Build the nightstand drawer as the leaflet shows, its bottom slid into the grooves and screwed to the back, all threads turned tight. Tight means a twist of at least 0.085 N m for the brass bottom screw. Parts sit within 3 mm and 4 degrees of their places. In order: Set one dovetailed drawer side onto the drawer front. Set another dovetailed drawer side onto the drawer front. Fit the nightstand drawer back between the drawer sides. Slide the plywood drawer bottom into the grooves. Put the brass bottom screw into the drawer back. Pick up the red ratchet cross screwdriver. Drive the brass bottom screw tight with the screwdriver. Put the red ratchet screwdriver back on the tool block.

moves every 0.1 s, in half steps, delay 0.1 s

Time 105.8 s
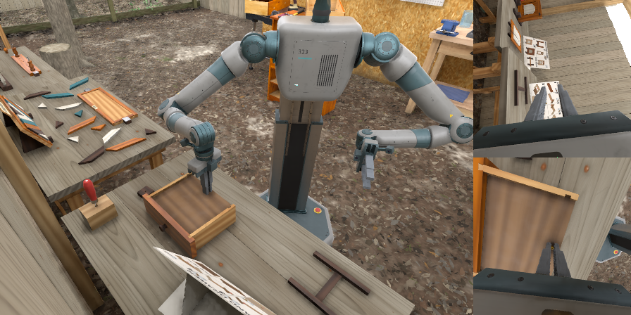C538 R472708460500600500562500578008e432660532 L611674435471500404501400500030e714659495

hold
hold
hold
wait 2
R502494502
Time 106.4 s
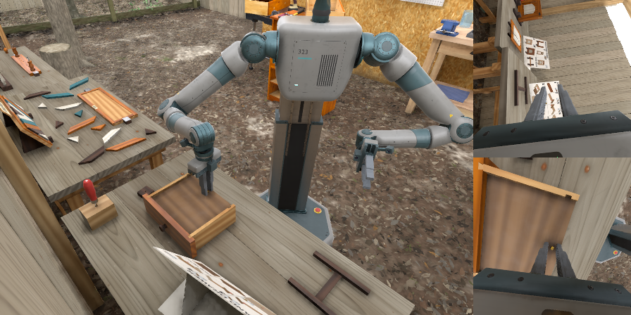C538 R472708460500600500562500579020e432660532 L611674435471500404501400500030e714659495

R502480502
R502466502
R500458502e481470485
R500460502e475458485
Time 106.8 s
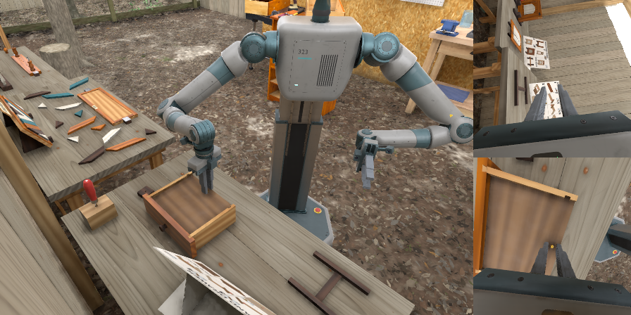C538 R472705460500600500562500579020e432659532 L611674435471500404501400500030e714659495

R500472502e477462489
hold
hold
hold
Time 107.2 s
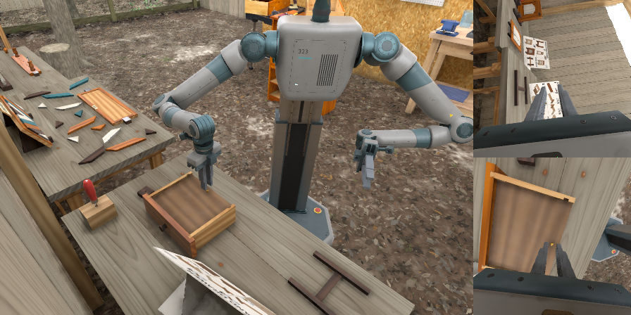C538 R472700460500600500562500579020e428653530 L611674435471500404501400500030e714658495

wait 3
R500500502
hold
hold
R500498502
hold
hold
R500496502500488500540
R500496502500472500500
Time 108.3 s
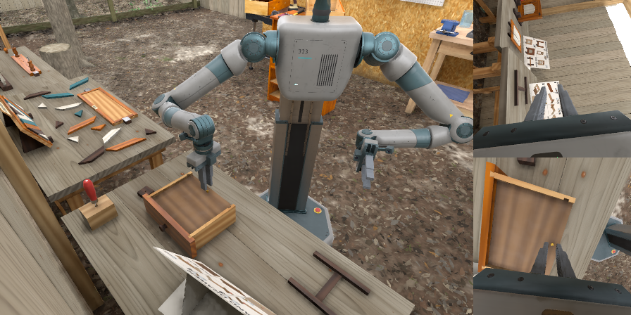C538 R472701460500600500562500579020e428653530 L611674435471500404501400500030e714658495

R500494502500444500500
R502494502500420500500e471450492
R502492502500400500500
R500492502500392500500
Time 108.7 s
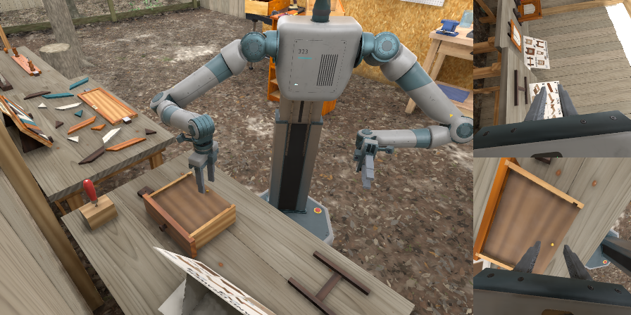C538 R472700460500600500539500592060e426650529 L611674435471500404501400500030e714659495

R502492502500388498500
R502492504500388498500
R500492502500386500500
R502492502500386500500
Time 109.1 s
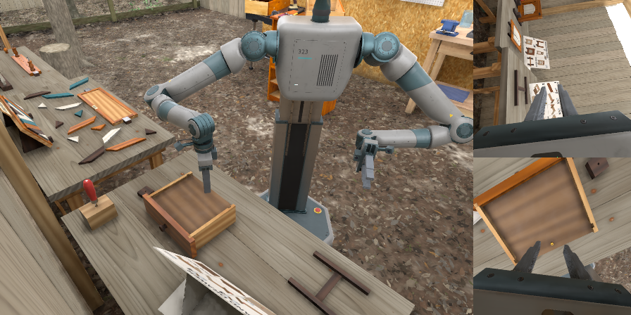C538 R472699460500600500476500597060e422642528 L611674435471500404501400500030e714659495

R500492502500386500500
R500490502500386498500
R500490502498386498500
R502492502500386498500
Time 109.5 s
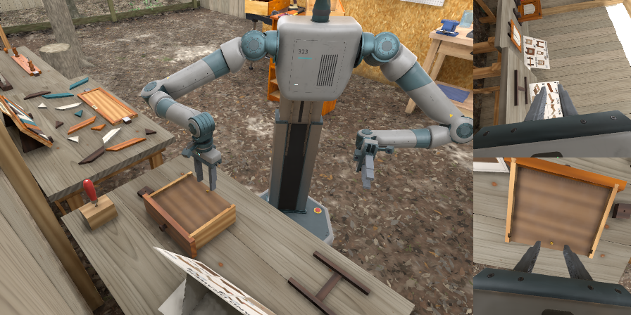C538 R472698460500600500421500561060e421638527 L611674435471500404501400500030e714659495

R502492502500386500500
R502492502500386500500
R502492502500386500500
R500490502500388500500
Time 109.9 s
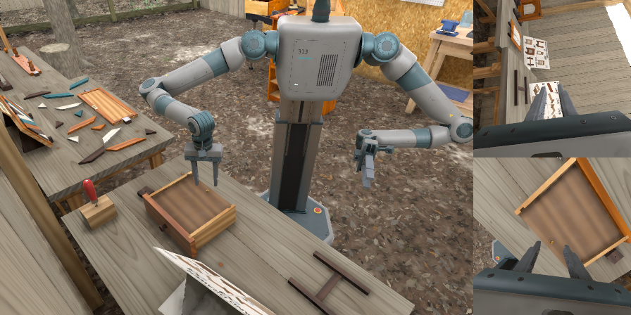C538 R472697460500600500400500499060e419634526 L611674435471500404501400500030e714659495

R490488501500398500500
R476486499500416500500
R446480495500456500500
R417474493500494500500
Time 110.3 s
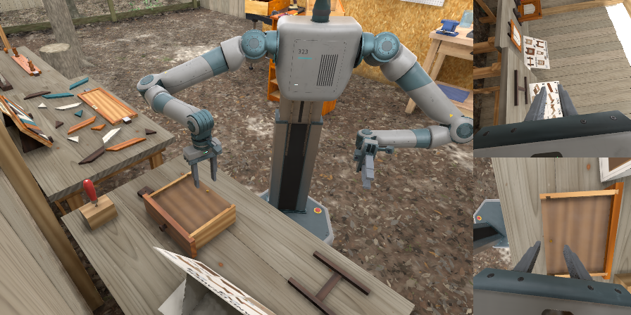C538 R470695460500600500419500442060e418631526 L611674435471500404501400500030e714659495

R385466489498532500500
R369462488498556500500
R359458486498568500500
R357458487498572500500
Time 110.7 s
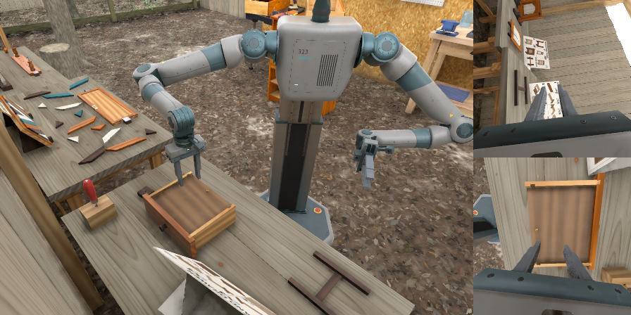C538 R453691458500600500415500448060e414621533 L611674435471500404501400500030e714659495

R357458485498572500500
R355458485500572502500
R357458485500570502500
R357458487500570502500
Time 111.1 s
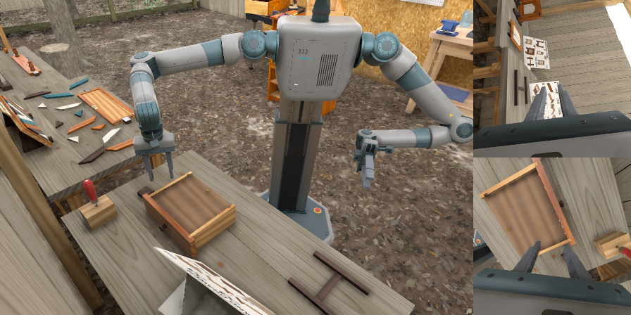C538 R429684455501600500401501488060e412612538 L611674435471500404501400500030e714659495

R357458487498570502500
R357458487498572502500
R357458487498572502500
R359460484500570502500
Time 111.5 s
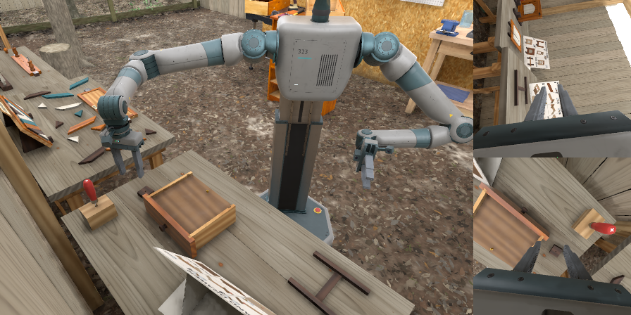C538 R401677451501600499406501534060e412611535 L611674435471500404500400500030e714659495

R360464478500562504500
R370472474500552504500
R392490472500536504500
R418510475500522504500
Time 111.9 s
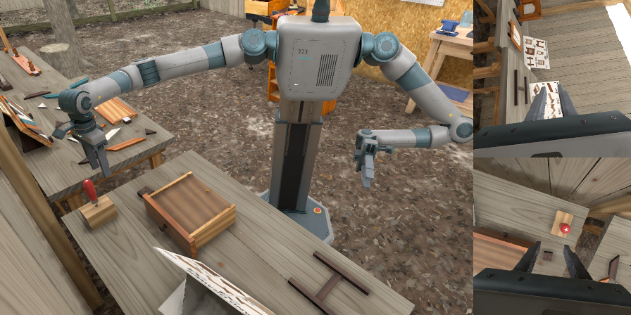C538 R380672448501600499422501562060e414615526 L611674435471500404500400500030e714659495

R453524481
R477528489
R494520496
hold
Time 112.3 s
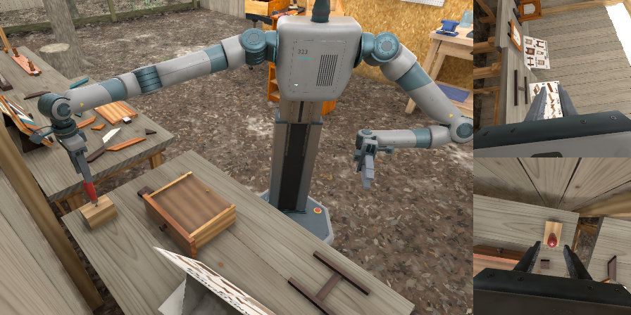C538 R369675444500600499429501570060e417617514 L611674435471500404500400500030e714659496

hold
hold
hold
hold
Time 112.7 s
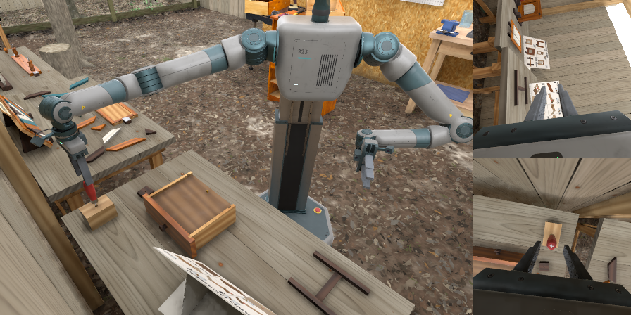C538 R369676444499600499428500570060e417617515 L611674435471500404500400500030e714659496

hold
R504494504
hold
hold
hold
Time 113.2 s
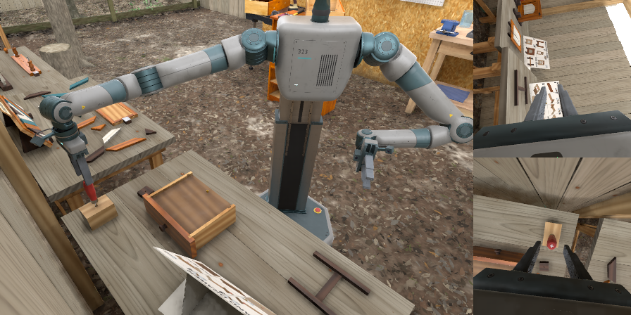C538 R369676444499600499428500570060e417617515 L611674435471500404500400500030e714659496

hold
R502508502
R502522502
R504542502
R504556502
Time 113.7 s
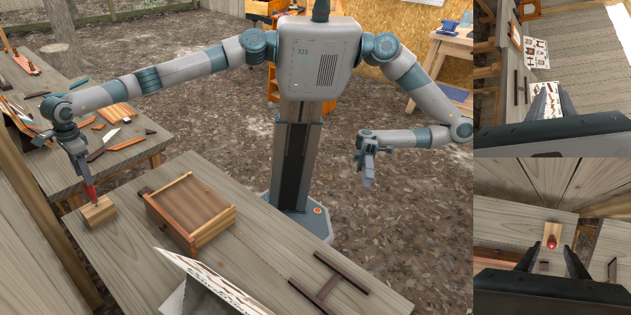C538 R369677444499600499428500570060e417617515 L611674435471500404501400500030e714659496

R504564502
R502564502
R502556502
R502542502
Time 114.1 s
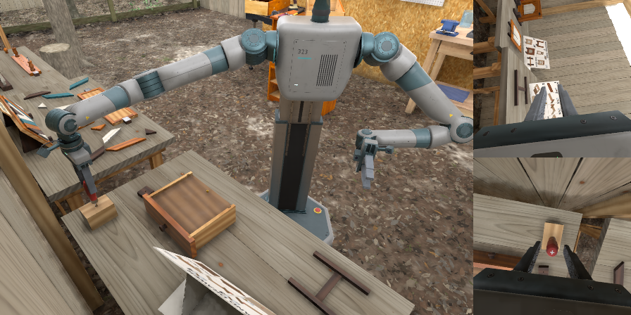C538 R369688444499600499428500570060e418621514 L611674435471500404500400500030e714659496

R504524502
hold
R502500502
hold
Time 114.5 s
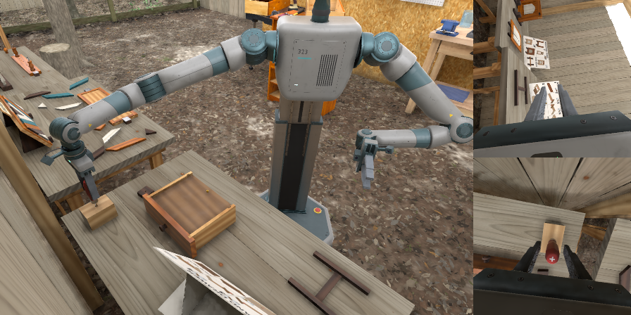C538 R369694444499600499428500570060e419624514 L611674435471500404501400500030e714659496

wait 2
R502496502500500500460
R502496502500500500460
R502496502500500500460
R502496502500500500490
